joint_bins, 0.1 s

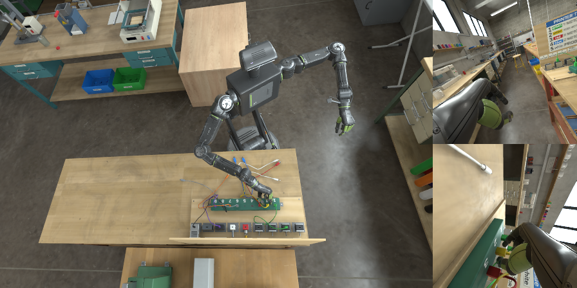R joints 40 55 -56 95 32 -25 -29, 611 -288 66, 74 -32 -60, 42 91 3, 13, tips 14 28 124, 15 68 126, 7 44 65, -10 41 59, -22 40 53. L joints 89 83 -100 115 78 -18 30, 500 284 196, 28 -42 -86, -91 17 -38, 7, tips 15 -31 124, 16 -63 125, 6 -43 73, -10 -41 65, -21 -39 58. Torso joints 467. Base. Camera 821 -507 1492, -45 9 -89, 48 87 -15

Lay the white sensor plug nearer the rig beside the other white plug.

125 131 131 136 125 123 132 37 128 128 128 128 128 128 128 128 127 128 128 128 127 128 127 124 116 131 130 111 122 144 27 128 128 128 128 128 128 128 128 128 128 128 128 128 128 128 128 128 128 128
